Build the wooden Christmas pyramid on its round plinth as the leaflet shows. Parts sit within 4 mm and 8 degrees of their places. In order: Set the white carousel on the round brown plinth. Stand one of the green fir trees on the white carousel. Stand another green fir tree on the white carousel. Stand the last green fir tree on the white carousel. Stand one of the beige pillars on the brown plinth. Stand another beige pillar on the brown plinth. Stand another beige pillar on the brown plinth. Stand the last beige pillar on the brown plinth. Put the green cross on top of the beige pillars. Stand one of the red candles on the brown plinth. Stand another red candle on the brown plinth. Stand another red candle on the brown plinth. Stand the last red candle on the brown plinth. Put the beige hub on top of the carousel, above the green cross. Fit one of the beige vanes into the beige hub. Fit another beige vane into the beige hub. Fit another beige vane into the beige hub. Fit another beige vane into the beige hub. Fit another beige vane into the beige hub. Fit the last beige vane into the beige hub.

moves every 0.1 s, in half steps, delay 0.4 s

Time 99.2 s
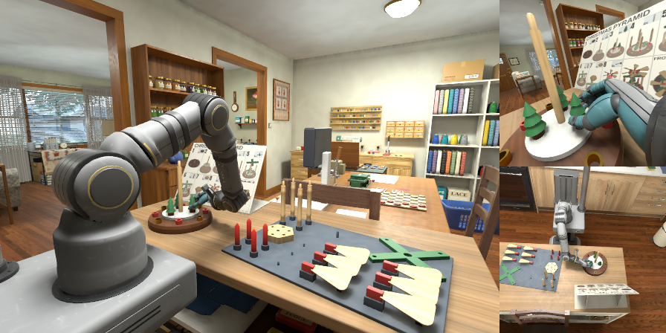C509 R451572474414547517507478597022t513519605i520554605m505553606e478496397

Rt500496500
Rt500498499m500506499
Rt500501499
hold
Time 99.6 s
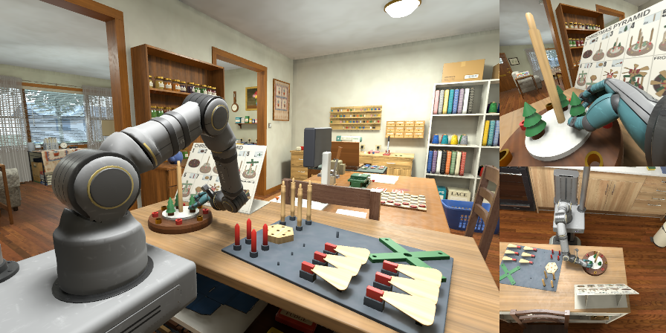C509 R451573474414547517507478597029t513516605i520558605m505558606e478496397

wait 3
R502486498
R502468498
R502448500
R500434500t499503500i500497500m500498500
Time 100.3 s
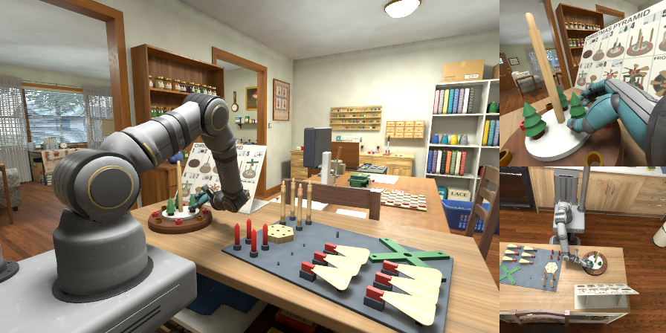C509 R451572474414547517507478597036t513515604i520563605m505564605e478496397

R504412499500502498500i500498500m500499500
R509394498499504496500t500506500i499497500m500498500
R527380495496508489500t500500501i500499500m501500500
R546382495494514480500t500503500i500497500m500498500
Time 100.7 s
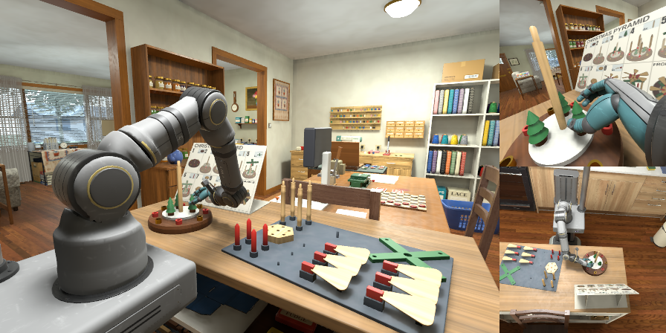C509 R451566474414547517507478597035t513515604i520563605m505563605e477491394

R575398492491520472500t500499500i500499500
R594418488488524467500i500501500
R613442488487526465500t500499500i500501500
R621462487485526464500
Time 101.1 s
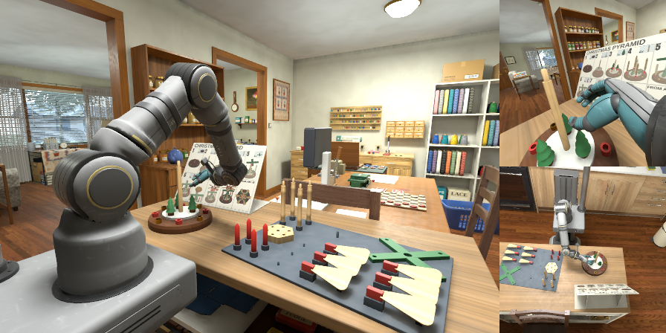C509 R456545474419554521511479597029t513519605i520559605m506561605e471478386

R627480488485526464500
R627488488483526464500
R627492488481528464500
R627494488480528466500
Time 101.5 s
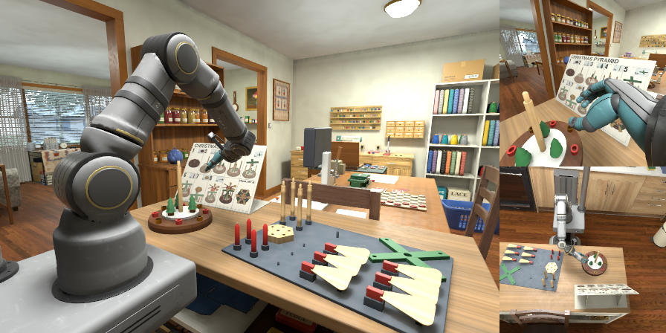C509 R472536472433569526520483596029t513518604i520560605m505560605e466470378

R627494488478528465500
R627496488478528467500
R626494490476528467500
R626496490476528469500
